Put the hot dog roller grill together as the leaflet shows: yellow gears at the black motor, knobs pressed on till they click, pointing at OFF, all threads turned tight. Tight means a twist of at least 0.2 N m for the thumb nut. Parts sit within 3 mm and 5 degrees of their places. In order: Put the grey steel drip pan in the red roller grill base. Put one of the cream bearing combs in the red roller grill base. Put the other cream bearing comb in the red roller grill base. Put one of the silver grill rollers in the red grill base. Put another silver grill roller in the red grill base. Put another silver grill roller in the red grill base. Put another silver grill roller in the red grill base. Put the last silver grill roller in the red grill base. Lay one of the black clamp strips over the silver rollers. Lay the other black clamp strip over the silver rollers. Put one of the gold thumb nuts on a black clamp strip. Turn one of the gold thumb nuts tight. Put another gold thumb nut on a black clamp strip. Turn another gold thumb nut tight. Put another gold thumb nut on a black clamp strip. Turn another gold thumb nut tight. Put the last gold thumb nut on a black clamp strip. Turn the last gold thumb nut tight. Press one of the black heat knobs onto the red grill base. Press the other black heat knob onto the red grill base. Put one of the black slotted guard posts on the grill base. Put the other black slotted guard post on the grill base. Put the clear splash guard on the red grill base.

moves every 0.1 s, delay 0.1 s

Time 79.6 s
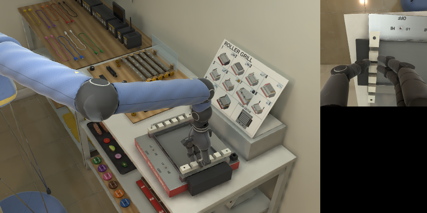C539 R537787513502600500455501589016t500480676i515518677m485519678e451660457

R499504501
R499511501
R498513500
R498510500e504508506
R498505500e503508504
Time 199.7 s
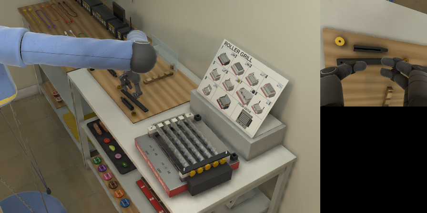C539 R457803654488598514440482578034t500471658i515527660m485528660e478680543

R494502507
hold
R499498500501500500500
hold
hold
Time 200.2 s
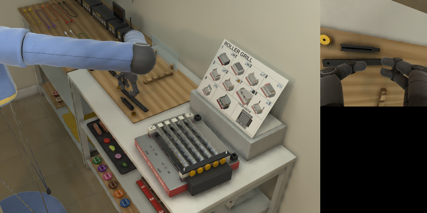C539 R455804657488598516440480577034t500471658i515527660m485527660e478682544

hold
R498499500
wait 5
R499499500
hold
R499499500
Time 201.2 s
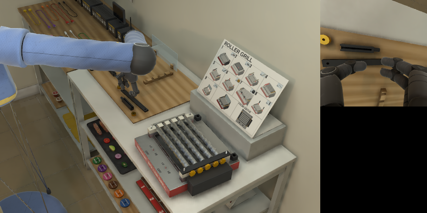C539 R455805657488598516440480577034t500471658i515527660m485527660e478682544

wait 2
R498509500
R498518500
R498521500
R499518500
R499512500
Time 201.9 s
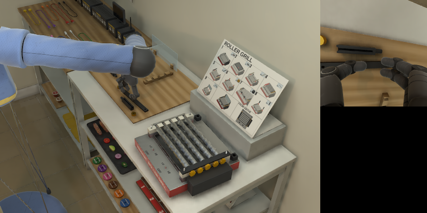C539 R455812657488598515440480577034t500471658i515527660m485527660e477687545

R498506500
R497504500
R498504500
R502502503
R506500506
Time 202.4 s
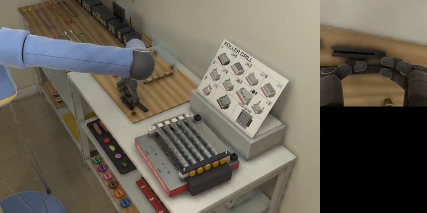C539 R455816657488598516440480577033t500472657i515527660m485527660e477689546

R507500507t500499502
R508500507
R508500506t500498502e500498506
R508500506
R507500507t500497502
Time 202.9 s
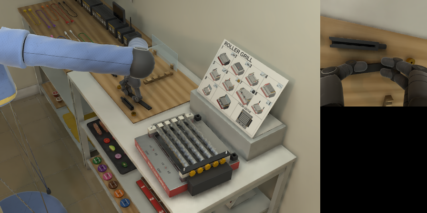C539 R460816660488598516440481577032t500473658i515527660m485527660e477688549

R506500506
R504500504t500497503
hold
R498495500t500496503
R498490499
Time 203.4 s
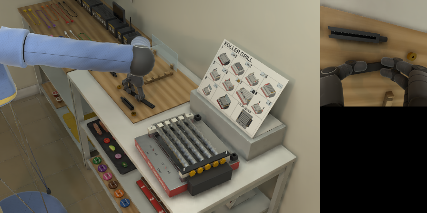C539 R462816663488598515440481577033t500472659i515527660m485527660e477687551

R498491499t500498500
Rt500501499
Rt500502498
R499498501
hold
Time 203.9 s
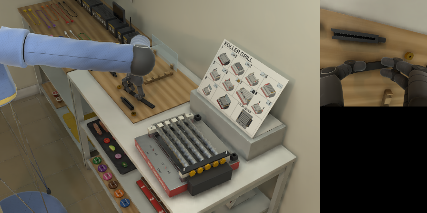C539 R462814662488598516440480577035t500470659i515527660m485527660e477687550

hold
R499493502498510501500
R499487503496520502500
R498488504494528502500e499501510
R498491506493533502500e498503515
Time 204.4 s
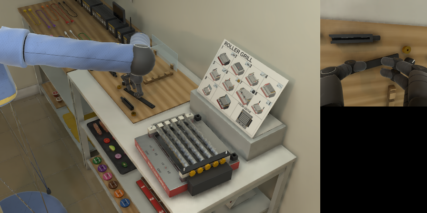C539 R462810663490599514463483591034t500471659i515527660m485527660e477687551

R499494506493534501500e498505516
R499496505493534501500e498506514
R498497505493535501500
R498497506494535500500
R499498506494535499500
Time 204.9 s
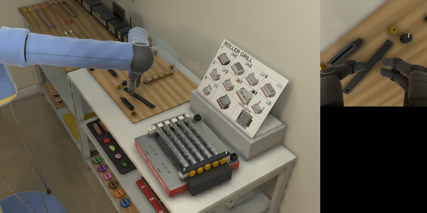C539 R462808666495600507527495596034t500471659i515527660m485527660e475690559

R499497506495534499500e497503516
R498497506496532498500e498492521
R498498505496529498500e498492520
R498499504497523499500e498498514
R499500502498516499500
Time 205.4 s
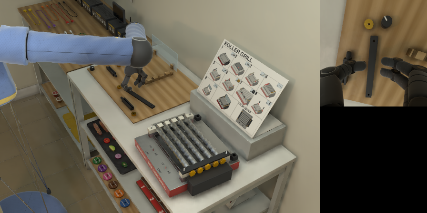C539 R462808669499600501572500569034t500471659i515527660m485527660e474688566

R499498501499508499500
hold
hold
hold
hold
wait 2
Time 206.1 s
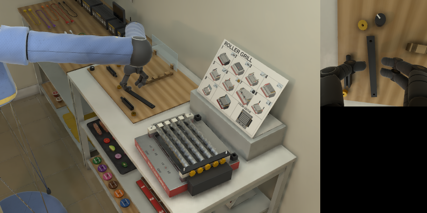C539 R463808669500600500579500561034t500471659i515527660m485527660e474688568

hold
R507505488500496500500
R515512477500492499500
R516516476500492499500
R512517482500494500500
R506517491
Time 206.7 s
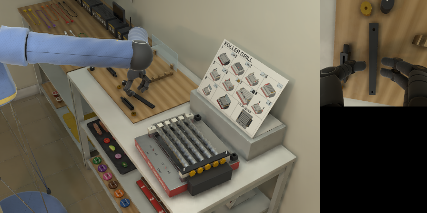C539 R468814661500600500572500569034t500471659i515527660m485527660e475691561

R501515497
R499508500
hold
hold
hold
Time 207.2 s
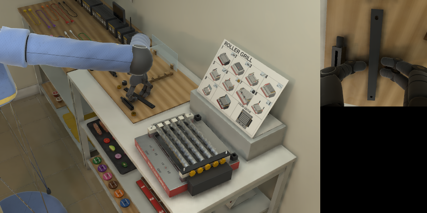C539 R470819660500600500572500570034t500471659i515527660m485527660e474693560

Rt500501500i500501500
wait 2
Rt500505500i500496500m500495500
hold
Ri500495500
Rt500503500i500495500m500496500
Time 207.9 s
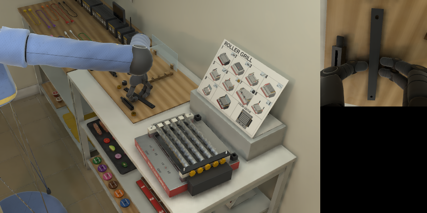C539 R470819660500600500572500570025t500476658i515524660m485523660e474693560

Ri500496500m500496500
Rt500502500i500495500m500496500
Rt500498500i500495500m500499500
Rt500500499i500499500
R498500500t500503498i500499499m500498499
Rt500506497i500498498m500496498
R498497500
